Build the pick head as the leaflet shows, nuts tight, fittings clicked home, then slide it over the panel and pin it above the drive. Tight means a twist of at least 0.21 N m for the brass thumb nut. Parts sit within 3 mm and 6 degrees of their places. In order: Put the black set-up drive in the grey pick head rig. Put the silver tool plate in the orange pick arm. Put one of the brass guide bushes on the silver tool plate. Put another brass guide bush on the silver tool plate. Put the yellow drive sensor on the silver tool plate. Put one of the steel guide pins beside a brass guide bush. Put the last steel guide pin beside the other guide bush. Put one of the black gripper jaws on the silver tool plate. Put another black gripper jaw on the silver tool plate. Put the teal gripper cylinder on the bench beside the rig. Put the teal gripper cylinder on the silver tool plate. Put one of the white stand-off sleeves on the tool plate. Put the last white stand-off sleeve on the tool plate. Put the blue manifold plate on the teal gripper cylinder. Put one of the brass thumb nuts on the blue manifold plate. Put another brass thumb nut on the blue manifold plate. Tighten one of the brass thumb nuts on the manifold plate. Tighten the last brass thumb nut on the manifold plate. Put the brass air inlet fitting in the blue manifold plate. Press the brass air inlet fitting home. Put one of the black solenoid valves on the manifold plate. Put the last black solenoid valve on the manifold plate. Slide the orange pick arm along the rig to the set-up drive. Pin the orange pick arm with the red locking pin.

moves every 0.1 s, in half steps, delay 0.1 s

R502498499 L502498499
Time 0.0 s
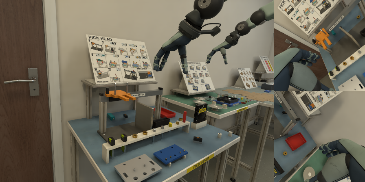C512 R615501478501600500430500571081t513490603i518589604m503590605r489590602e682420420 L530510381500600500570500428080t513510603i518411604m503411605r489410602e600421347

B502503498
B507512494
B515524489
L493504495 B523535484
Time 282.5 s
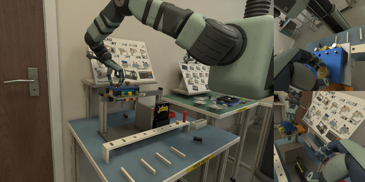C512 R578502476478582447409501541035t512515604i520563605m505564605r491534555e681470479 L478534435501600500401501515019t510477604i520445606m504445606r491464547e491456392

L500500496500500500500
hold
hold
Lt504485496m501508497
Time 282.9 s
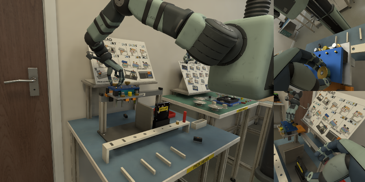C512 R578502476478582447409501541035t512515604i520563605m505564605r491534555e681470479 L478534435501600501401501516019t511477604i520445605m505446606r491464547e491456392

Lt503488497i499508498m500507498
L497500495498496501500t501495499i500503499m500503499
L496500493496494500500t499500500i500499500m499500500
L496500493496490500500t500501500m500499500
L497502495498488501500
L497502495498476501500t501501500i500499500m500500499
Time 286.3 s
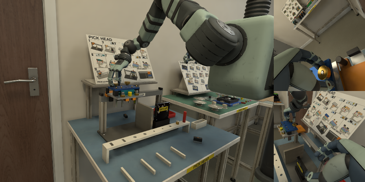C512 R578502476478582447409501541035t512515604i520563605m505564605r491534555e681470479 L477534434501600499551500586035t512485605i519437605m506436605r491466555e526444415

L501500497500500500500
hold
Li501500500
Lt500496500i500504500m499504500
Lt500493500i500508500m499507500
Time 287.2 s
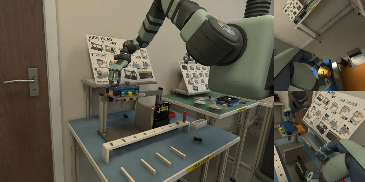C512 R578502476478582447409501541035t512515604i520563605m505564605r491534555e681470479 L477534434501600499551500586021t512479605i520445606m505445606r491466555e526444415

Lt502480493i498508496m500506496r500500497
Lt502481494
Lt502481494i498511497m499509497
Lr500500498
L500500496500508500500r500500498
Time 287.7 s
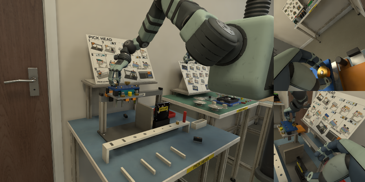C512 R578502476478582447409501541035t512515604i520563605m505564605r491534555e681470479 L477534435501600499551500586019t513477604i520445605m505444605r491466552e526444415

L501500495500520500500m500509497r500500498
L501498495500538500500t502480494i499511497r500500498
L500500496500556500500t501477492i499513496m500510496r500499498
L498500497502566499500t501474490i498514495m500511495r500499498
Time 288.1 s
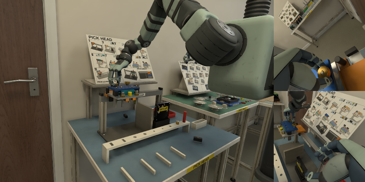C512 R578502476478582447409501541035t512515604i520563605m505564605r491534555e681470479 L477534434501600499563500578019t514477604i520445605m505445605r491466550e527441413

L498498497502568499500t501473489i498515495m500511495r500499498
L498500497503568501500t500476491i498513496m500510496
L498500497501568502500t499475490r500499499
L498498497500572500500t499476491m500509496r500499499
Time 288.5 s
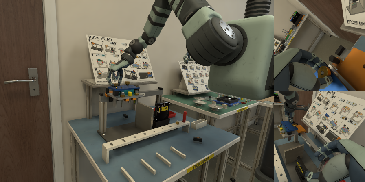C512 R578502476478582447409501541035t512515604i520563605m505564605r491534555e681470479 L477534434501600499592499540018t515477604i520446605m505446604r491465548e530435407

L498500497500580500500t498479492i498512496m500508497
L498500497502572499500t498476491i498513495m500509496r500499499
L498500497502552499500t498473489i498514495m500511495
L498500497500540500500
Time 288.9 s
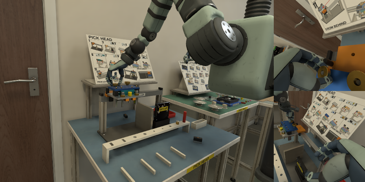C512 R578502476478582447409501541035t512515604i520563605m505564605r491534555e680470479 L477534434501600499599499489018t515477604i520446605m505446605r491464547e528429399

L498498497500536500500
L498500497500536500500i497514495
L498500497500536500500
L498500497500530500500
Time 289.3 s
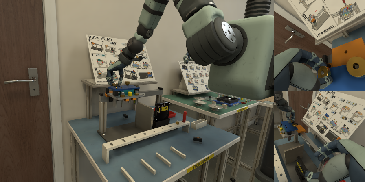C512 R578502476478582447409501541035t512515604i520563605m505564605r491534555e681470479 L477534434501600499593499462018t515477604i521446605m505446604r491464546e524427393

L498500497502520499500
L498500497502514499500
L498500497500514500500t495473489m500510496
L498500497500514500500
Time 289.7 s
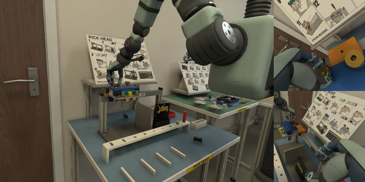C512 R578502476478582447409501541035t512515604i520563605m505564605r491534555e681470479 L477534434501600499585499448018t517477604i520446605m505447604r491464546e520427389

L498500497500512500500
L498500497500512500500
L498500497500514500500
L498500497500500500500t493473489m500509496
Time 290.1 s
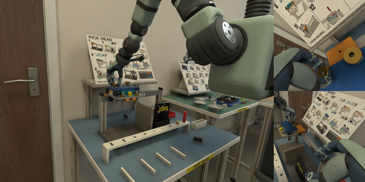C512 R578502476478582447409501541035t512515604i520563605m505564605r491534555e681470479 L477534434501600499580499440018t516477604i520446605m505447604r491464546e518427386

hold
hold
L498500497
hold
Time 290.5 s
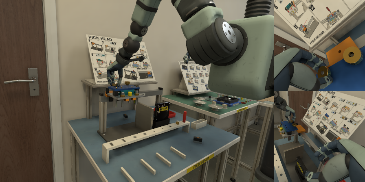C512 R578502476478582447409501541035t512515604i520563605m505564605r491534555e681470479 L477534435501600499580499441018t515477604i520446605m504446604r491464546e518427386

hold
L498500497500508500500t493473488
L498500497500518500500
L498500497500524500500
L497500495500526500500t492473489m501510496
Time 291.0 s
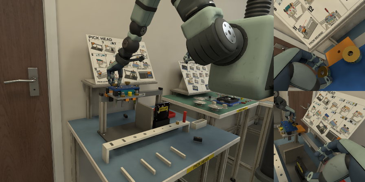C512 R578502476478582447409501541035t512515604i520563605m505564605r491534555e680470480 L478534435501600499577499436018t515477604i520446605m504446604r491464546e517427385

L497500495500526500500
L498500497502528499500
L502500499502522499500t500476490i498516495m500508497
Lt507479492i497519494m499510497
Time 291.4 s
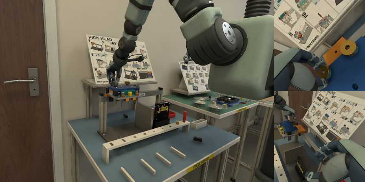C512 R578502476478582447409501541035t512515604i520563605m505564605r491534555e680470480 L477534434500600499565499424012t503471602i520445605m506448604r491464546e512428379

Lt514483494i497517495m499510496
Lt511492498m499509496
L505496497500500500500i498515494m499509496
L504498495t511492498i498516494m499510496
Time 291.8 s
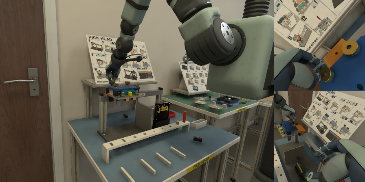C512 R578502476478582447409501541035t512515604i520563605m505564605r491534555e681470479 L476534435500600500561500421000t504456597i520450605m505452603r491464546e511428378

hold
Lt510490496m499512494
Lt510490496i494516494m499513494
Lt510489495
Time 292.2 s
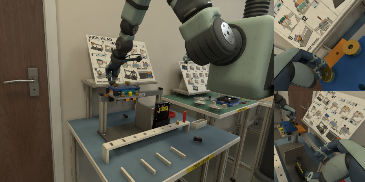C512 R578502476478582447409501541035t512515604i520563605m505564605r491534555e681470479 L475534435499600501561501421000t505456598i523452605m505452605r491464546e511428378

Lt510491496i495514494
Lt509502501i500505497m502504496r500501503
Lt506521505i502490500m502488500r500501505
Lt504532506i501484500m500481501r500502506
